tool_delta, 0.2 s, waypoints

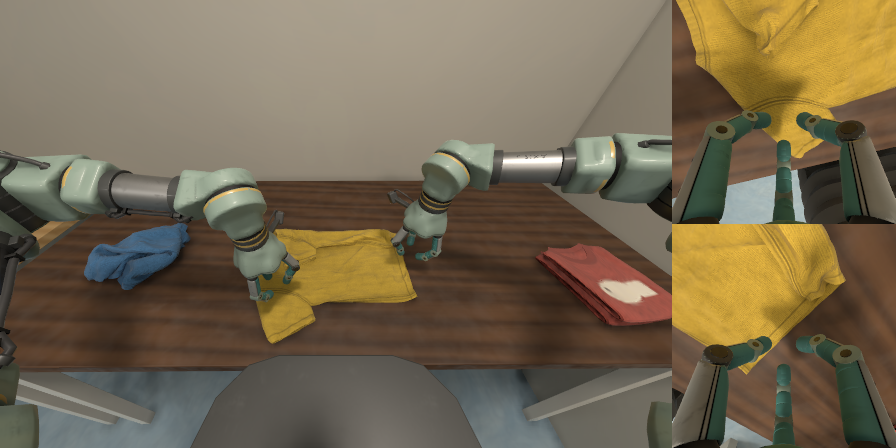R 190 417 393, -6 99 11, 96 3 26, 34, tips 0 -25 147, 21 12 147, -22 12 146. L -136 417 294, 5 99 11, 97 -8 25, 34, tips 0 25 147, 22 -13 147, -22 -13 147. Base. Head 0 40. Camera 1292, 0 65 76, 100 0 0

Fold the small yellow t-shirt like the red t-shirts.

R456488497499492501500t500500500i500500500m500500500 L455492497505494499500t500500500i500500500m500500500
